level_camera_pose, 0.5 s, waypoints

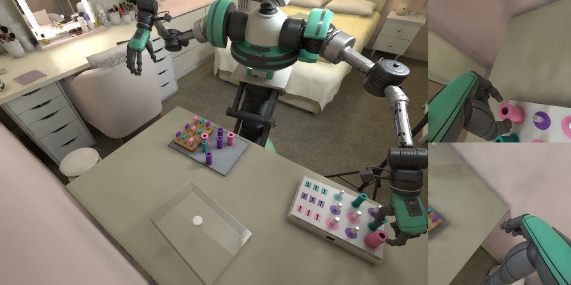R -291 413 838, 0 100 0, -42 0 -91, 96, tips 15 -12 123, 21 106 124, 4 106 125, -13 107 122, -28 104 102. L 461 595 215, 2 100 1, -12 -1 99, 21, tips 15 -21 124, 15 -70 125, 7 -45 62, -10 -43 55, -22 -42 51. Base. Camera 719, -1 73 69, 100 2 0
R427603459500600500458500409096t500500500i500500500m500500500r500500500l500500500 L615649304502600501488499599021t500500500i500500500m500500500r500500500l500500500 B500500500

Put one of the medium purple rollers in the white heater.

L573648332502600501521499598024t500502500i499496500m499502512r500502509l500502508
